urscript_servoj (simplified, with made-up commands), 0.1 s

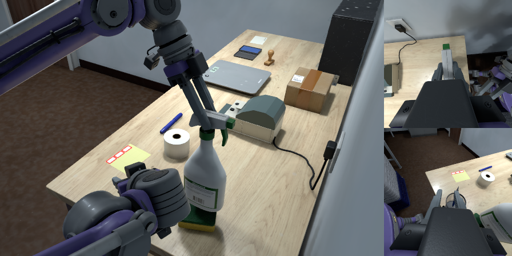R joints 13 -32 98 58 71 -87, 305 -57 191, 42 72 -56, 86 -50 0, 30. L joints -31 19 62 23 69 -66, 432 -192 319, 1 -50 -87, -100 0 -1, 24. Torso joints 281. Camera -60 -419 692, 71 39 -59, 49 -87 2
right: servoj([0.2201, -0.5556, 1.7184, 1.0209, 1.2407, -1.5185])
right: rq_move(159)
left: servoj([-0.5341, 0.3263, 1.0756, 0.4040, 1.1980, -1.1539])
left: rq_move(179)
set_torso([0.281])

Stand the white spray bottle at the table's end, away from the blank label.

right: servoj([0.2204, -0.5570, 1.7184, 1.0216, 1.2412, -1.5191])
left: servoj([-0.6242, 0.3693, 1.0940, 0.3737, 1.1650, -1.0647])
left: rq_move(201)
